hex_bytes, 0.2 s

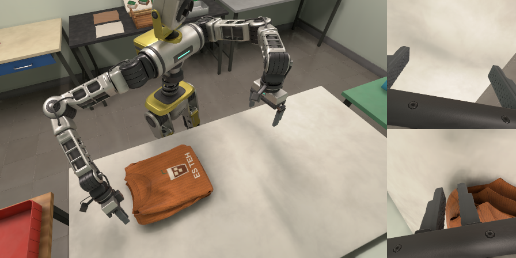R -299 827 233, 41 83 -38, -46 55 70, 19. L 236 561 524, 3 100 -1, -53 3 85, 110. Base. Camera 912, -3 78 63, 100 4 0

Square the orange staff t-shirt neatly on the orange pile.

7E37CF7CA78A80B846D4D800800800800800800000800800800
